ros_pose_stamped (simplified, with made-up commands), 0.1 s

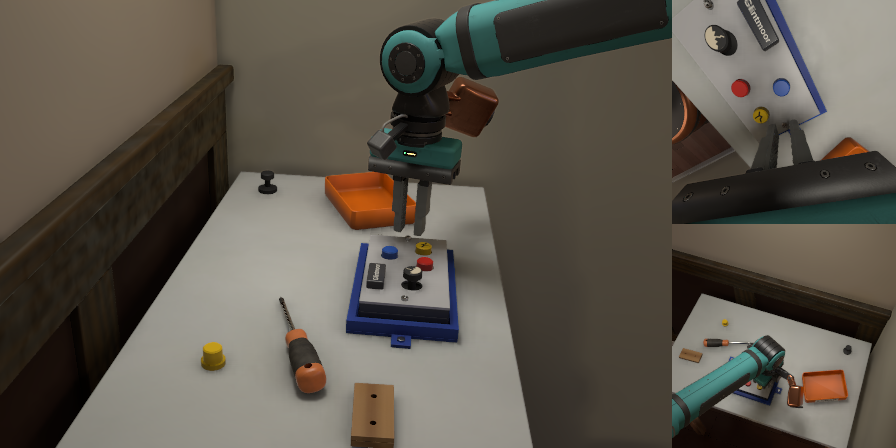R 740 -115 65, 0 0 -100, 100 0 0, 17. Camera 498 747 470, 34 -84 -42, -92 -39 3
pose: {position: {x: 0.7399, y: -0.1148, z: 0.0653}, orientation: {x: 0.709, y: 0.706, z: 0.001, w: 0.002}}
gripper: {position: 0.0171}

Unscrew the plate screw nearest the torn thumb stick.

pose: {position: {x: 0.7359, y: -0.1017, z: 0.0756}, orientation: {x: 0.750, y: 0.662, z: 0.001, w: -0.001}}
